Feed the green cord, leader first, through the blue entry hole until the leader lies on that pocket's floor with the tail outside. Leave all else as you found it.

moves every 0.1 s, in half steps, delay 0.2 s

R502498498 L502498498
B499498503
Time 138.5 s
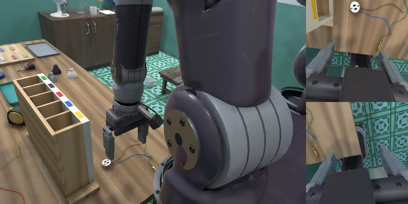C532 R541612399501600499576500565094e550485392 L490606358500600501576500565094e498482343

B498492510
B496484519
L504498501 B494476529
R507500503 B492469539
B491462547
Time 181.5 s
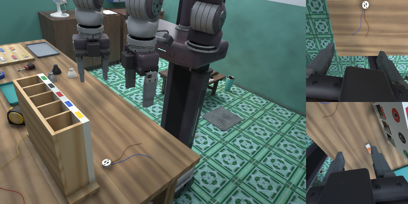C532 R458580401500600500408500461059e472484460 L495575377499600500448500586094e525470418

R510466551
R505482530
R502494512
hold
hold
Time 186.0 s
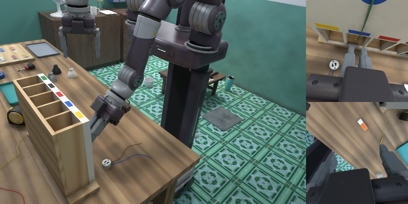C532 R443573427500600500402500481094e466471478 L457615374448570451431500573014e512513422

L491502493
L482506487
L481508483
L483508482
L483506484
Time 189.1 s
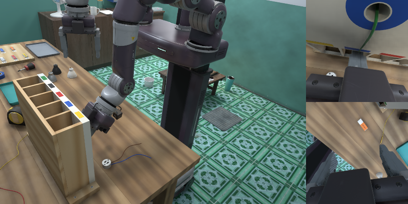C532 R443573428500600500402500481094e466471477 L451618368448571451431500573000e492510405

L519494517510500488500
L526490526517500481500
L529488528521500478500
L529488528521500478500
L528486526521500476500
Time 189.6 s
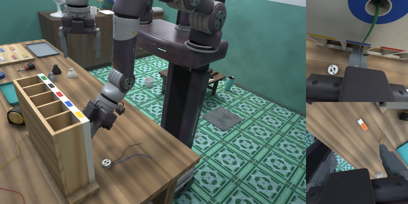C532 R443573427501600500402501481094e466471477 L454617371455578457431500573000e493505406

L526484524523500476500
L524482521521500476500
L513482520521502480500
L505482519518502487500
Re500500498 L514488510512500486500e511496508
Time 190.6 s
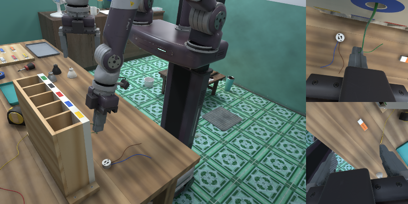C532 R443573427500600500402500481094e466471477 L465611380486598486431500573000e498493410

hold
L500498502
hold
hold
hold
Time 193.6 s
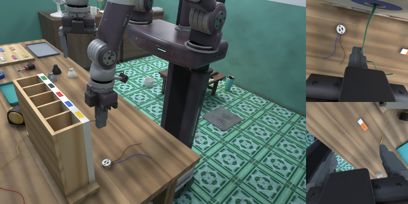C532 R443573427501600500402501481094e466471477 L467609382494600494432500573000e498493410

hold
hold
hold
hold
hold
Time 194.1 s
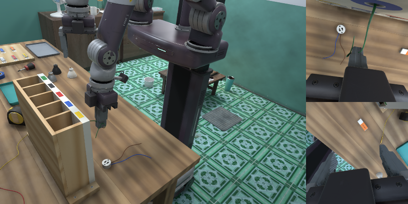C532 R443573427501600500402501481094e466471477 L467609382494600494432500573000e498493410

hold
hold
hold
hold
hold
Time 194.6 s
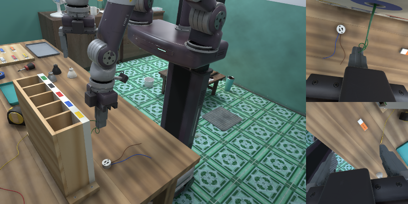C532 R443573427501600500402501481094e466471477 L467609382494600494432500573000e498493410

hold
hold
hold
hold
hold
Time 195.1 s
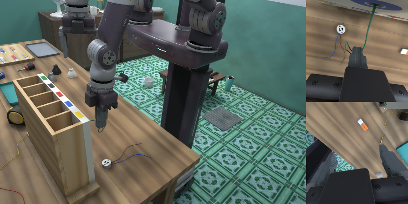C532 R443573427501600500402501481094e466471477 L467609382494600494432500573000e498493410

hold
hold
hold
hold
hold
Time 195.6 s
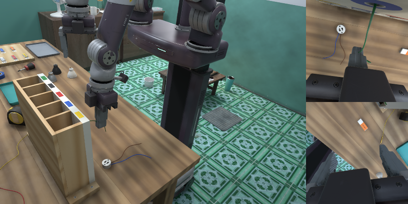C532 R443573427501600500402501481094e466471477 L467609382494600494432500573000e498493410

hold
hold
hold
hold
hold
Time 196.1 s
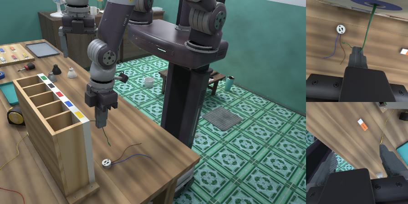C532 R443573427501600500402501481094e466471477 L467609382494600494432500573000e498493410

hold
hold
hold
hold
hold
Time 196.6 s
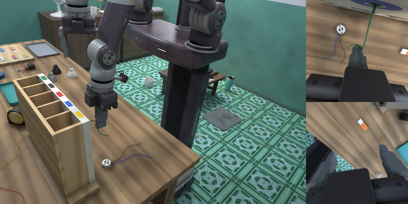C532 R443573427501600500402501481094e466471477 L467609382494600494432500573000e498493410

hold
hold
hold
hold
hold
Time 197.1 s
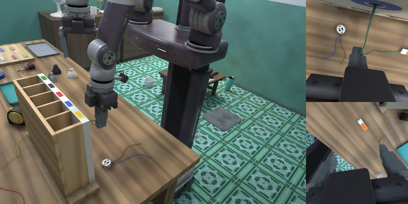C532 R443573427501600500402501481094e466471477 L467609382494600494432500573000e498493410

hold
hold
hold
hold
hold
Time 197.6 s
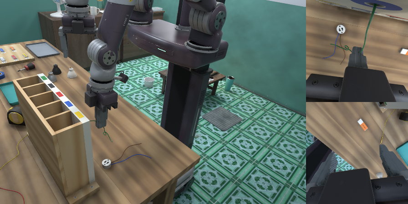C532 R443573427501600500402501481094e466471477 L467609382494600494432500573000e498493410

hold
hold
hold
hold
hold
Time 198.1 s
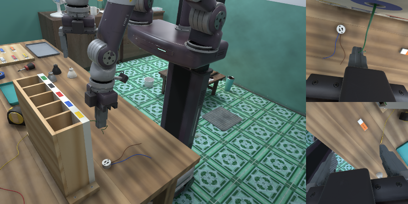C532 R443573427501600500402501481094e466471477 L467609382494600494432500573000e498493410

hold
hold
hold
hold
hold
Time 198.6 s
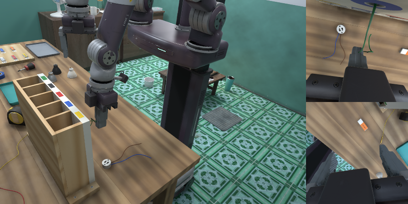C532 R443573427501600500402501481094e466471477 L467609382494600494432500573000e498493410

hold
hold
hold
hold
hold
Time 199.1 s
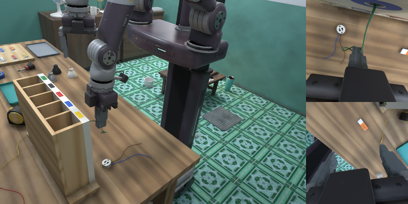C532 R443573427501600500402501481094e466471477 L467609382494600494432500573000e498493410

hold
hold
hold
hold
hold
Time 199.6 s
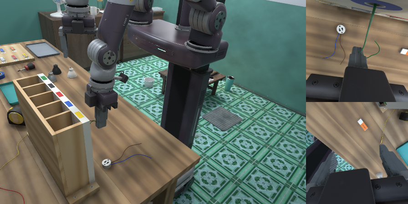C532 R443573427501600500402501481094e466471477 L467609382494600494432500573000e498493410

hold
hold
hold
hold
hold
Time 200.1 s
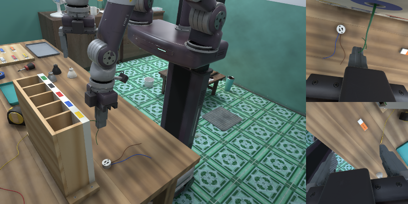C532 R443573427501600500402501481094e466471477 L467609382494600494432500573000e498493410

hold
hold
hold
hold
hold
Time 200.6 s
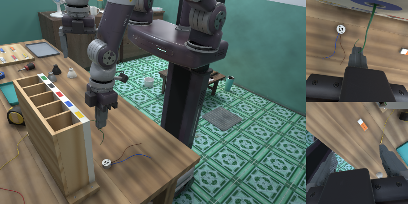C532 R443573427501600500402501481094e466471477 L467609382494600494432500573000e498493410

hold
hold
hold
hold
hold
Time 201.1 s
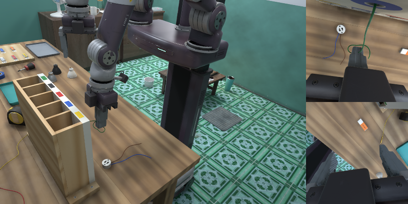C532 R443573427501600500402501481094e466471477 L467609382494600494432500573000e498493410

hold
hold
L502498502500500500533
hold
hold
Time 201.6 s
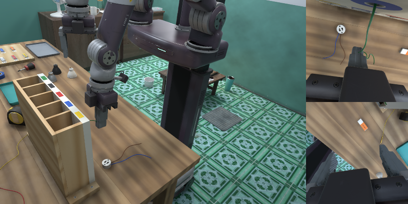C532 R443573427501600500402501481094e466471477 L467609382494600494432500573000e498493410

L500498502
L503490506500500500526
L512468512
L524446521502500500524
L539432528505500495500
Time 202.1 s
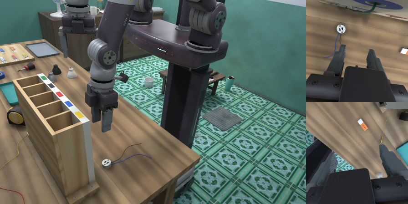C532 R443573427501600500402501481094e466471477 L467608383494600494432500573059e499492410

L545432531507500491510
L539444526509500491500
L527462518507500493500
L514482510
hold
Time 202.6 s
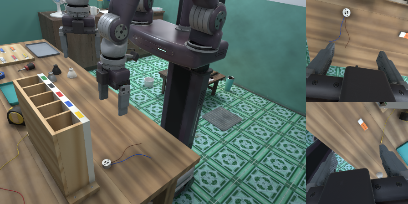C532 R443573428501600500402501481094e466471477 L476592389498600498432500573094e508478416

hold
hold
hold
L494514489490500512486
L486530476479500524470
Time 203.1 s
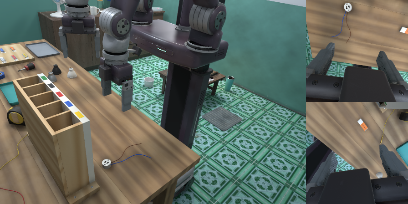C532 R443573427501600500402501481094e466471477 L478590390500600500432500573094e509477417

L489526480479500522500
L492518485482500517500
L494514489486500514500
L492512487488500512500
Re500500498 L492512487488500512483e516526512
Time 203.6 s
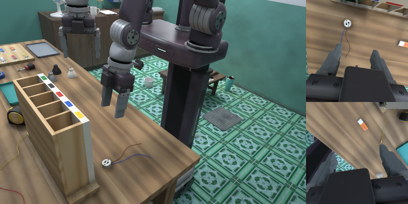C532 R443573427501600500402501481094e466471477 L475596385484598485432500573064e508479416

Re500498498 L492516487486500514500e537544529
Re499500496 L494518487483500519500e549558539
L494520485483500519500
L491520483483500519485
L485520484483500521500
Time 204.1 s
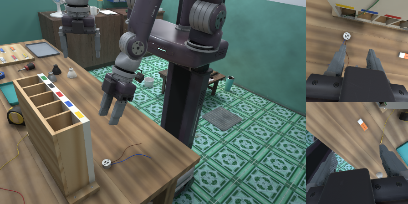C532 R443573428501600500402501481094e466470477 L472601381470591472432500573047e515488420

Re500500500 L483520482481500521500e528560524
L484522478479500520489e502546500
L479528471477500522500e480538477
Re500500500 L470534466477500524492e468548467
L469532469481500521500e466552467
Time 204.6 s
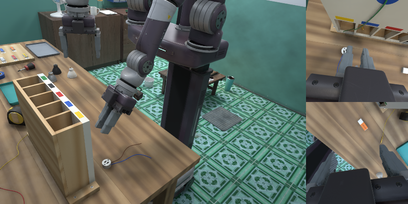C532 R443573428500600500402500481094e466471477 L468608375454578458432500573021e522504427

Re500502502 L474524476484498517500e474544476
L486512488489498510500e483528484
Le493510493
hold
hold
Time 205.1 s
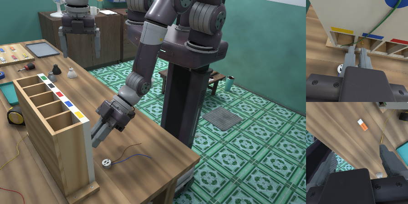C532 R443573427500600500402500481094e466471477 L461615368444564448431500573013e515516420

L493502493
L486506486
L485506484e485510484
L488504486e485506482
L493502493
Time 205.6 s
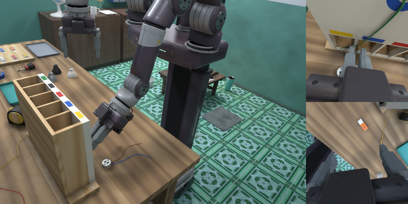C532 R443573427500600500402500481094e466471477 L459616366444564447431500573013e514517419

L500498502
hold
L500498502
hold
hold
hold
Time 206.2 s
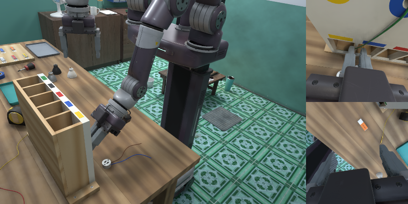C532 R443573427501600500402501481094e466471477 L458617365444564447431500573013e513518417

hold
L502498502500500500487
hold
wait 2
L503496504502500498500
L510494515509500491500
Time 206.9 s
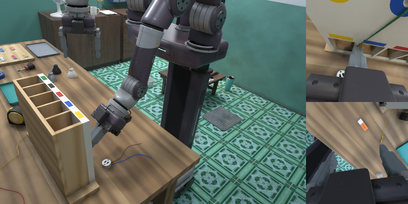C532 R443573428500600500402501481094e466471477 L459617365444564447431500573000e513518417

L520492525517500481500
L525488530523500476500
L525486532524500474500
L523484531524502474500
L521482529524500474500
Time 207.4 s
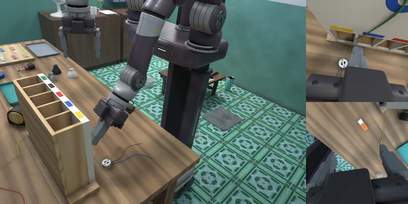C532 R443573428501600500402501481094e466471477 L463615370455578457431500573000e513511418

Re500500500 L519480527526500474500e487460492
Re498500500 L517478528526500474500e475458482
L516480526526500472500e477468483
L516480524524500472500
L514480522522500474500
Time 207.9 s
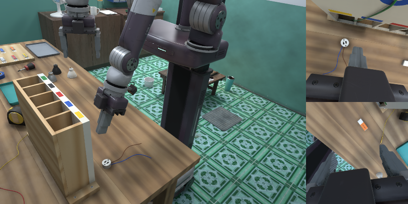C532 R443573427500600500402500481094e466471477 L468610377476594478432500573000e511499417

L511480519521500478500
L508486511514500486500
L503494506
hold
hold
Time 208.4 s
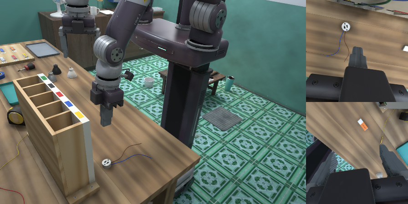C532 R443573428500600500402501481094e465470477 L471606381494600494432500573000e508496415

L493500495484500517510
L488502488470500531509
L490500487470500531500
L490498489474500528500
Re500504498 L491498491478500526500e540532536
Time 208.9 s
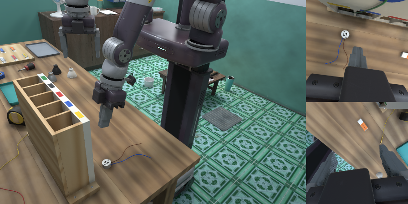C532 R443573428501600500402501481094e465470477 L469607380480596481432500573000e510495417

Re500504500 L493498495483500519500e547544543
L498498500
L500498502496500503503
L498498498495500505500
L496498499493500509500
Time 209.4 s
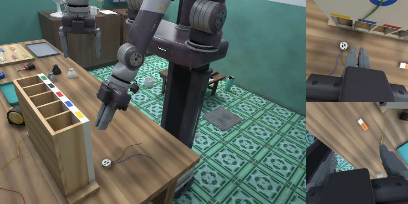C532 R443573428501600500402501481094e466470477 L467606378465588467432500573008e519501425

L492498503492502513500
L496498501490500512500
L501498494487498510500
L499498494485498510500
L497498496487500510500
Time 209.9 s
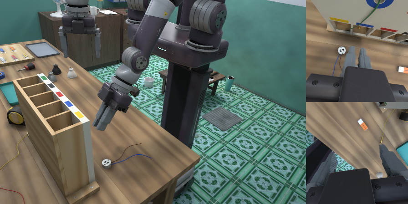C532 R443573428501600500402501481094e465470477 L466606377457582463432498573011e523505428

L493498495483500519504
L491496491470500531500
L486494488464500540500
L484494486460500543500e467556471
Re500504500 L481496485460500543500e460574464
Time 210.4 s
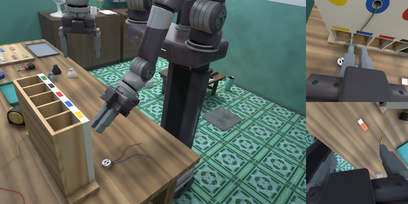C532 R443573428500600500402500481094e465470477 L464606374443562446432500573015e521508427

Re502502500 L479498481460500543500e462592464
Re502500500 L479500483462500542503e464602467
Re498500500 L482500487464502540500e472602474
L489500494472502529500
L496500501488500514500
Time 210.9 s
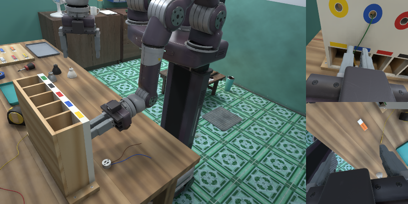C532 R443573427500600500402500481094e466471477 L458606369428514432431500573018e511528418

hold
hold
L500498502
hold
hold
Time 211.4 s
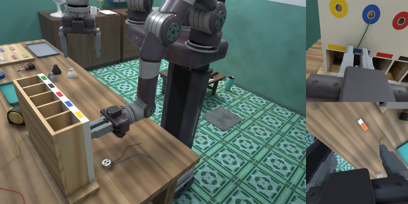C532 R443573428500600500402500481094e466470477 L457606368427501432432500573018e509538417

hold
L495498497
L491498491
L490498489
L491498491
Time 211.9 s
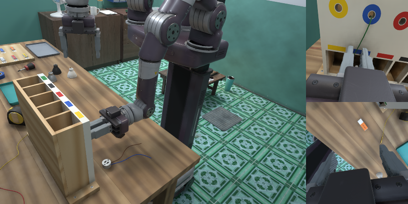C532 R443573428500600500402501481094e466471477 L456606367427501432432500573018e509539416

L495498497
hold
hold
L498498500500500500497
L498498500500500500497
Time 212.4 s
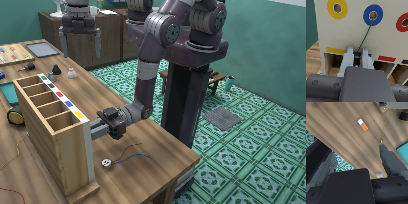C532 R443573428500600500402500481094e466471477 L455606366427501432432500573018e509539416

L500498500500500500497
hold
L500498498500500500497
hold
L500498500500498500497
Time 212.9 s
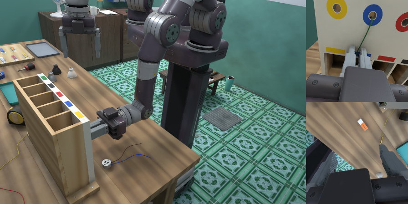C532 R443573428501600500402501481094e466471477 L455606366427501432432500573012e509539416

hold
L498498500500500500497
hold
hold
Le491498493
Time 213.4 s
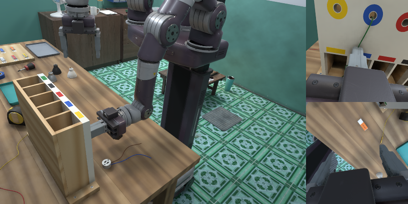C532 R443573428500600500402501481094e466471477 L455606366427501432432500573000e509539416

Le479494481
Re497500496 Le472492474
Le468492475
Re500504500 Le469496472
Le467496471
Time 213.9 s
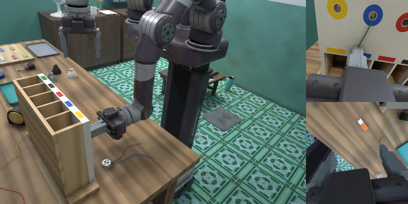C532 R443573428501600500402501481094e465470477 L455606366427501432432500573000e505538412

Le472498474
Le474498478
L500498500502500498500e476494479
Re500502498 L505496505510500488500e486468488
L512494512519500479500
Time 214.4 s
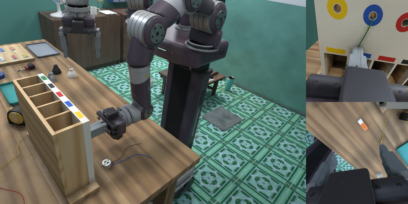C532 R443573428500600500402500481094e466470477 L455606366427501432432500573000e498538405

L517492518524500474500
L517492520524500472500
L515492518524500472500
L513490516526500472500
L512488514526500472500
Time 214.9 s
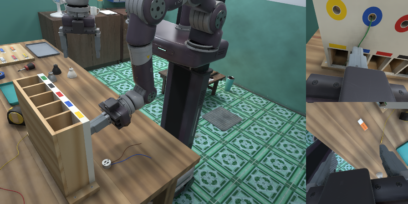C532 R443573428501600500402501481094e466470477 L458605369430529435432500573000e497522405

L515488516526500472500
L515488516526500472500
L512484514526500472500
L510484513526500472500
L510482513526500472500
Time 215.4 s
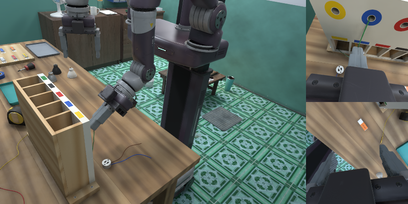C532 R443573427501600500402501481094e466470477 L461602372440558444432500573000e500501408

L510482513526500472500
L508480511528500471500
L507480509528500471500
L506478509526500474500
Re500504498 L502480510523500478500e495478497
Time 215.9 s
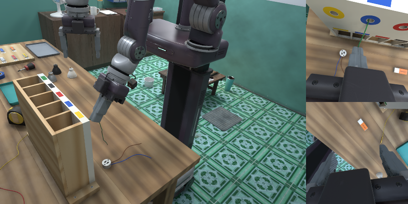C532 R443573428501600500402501481094e466470477 L464597375461585464432500573000e505485413

Re498502498 L507484505517500479500e491484493
Re498502498 L507490503512500484500e493494495
L503494504507500491500
hold
hold
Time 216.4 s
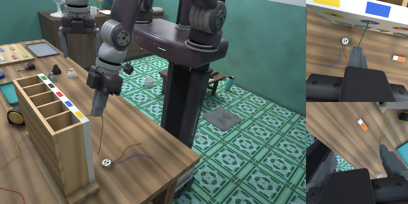C532 R443573427501600500402501481094e466470477 L465594377478595479432500573000e506480413

hold
hold
hold
hold
hold
